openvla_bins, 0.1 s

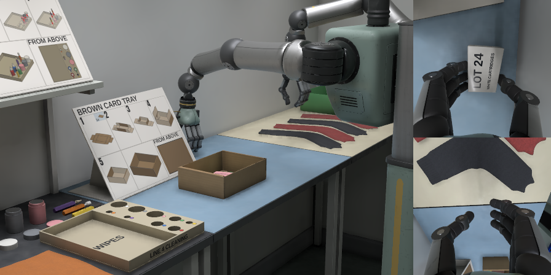R 331 -138 2465, 1 97 25, 82 14 -55, 30, tips 0 -24 145, 23 23 147, 0 23 146, -23 23 147. L -77 33 2359, -6 97 25, -66 -22 72, 51, tips 0 36 145, 23 -32 146, 0 -32 146, -23 -32 146. Base. Camera 646, -1 -97 -25

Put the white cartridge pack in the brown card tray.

128 128 128 128 128 128 61 128 128 128 128 128 128 128 128 128 128 128 128 130 124 127 128 128 128 73 128 128 128 128 128 128 128 128 128 128 128 128 128 128 128
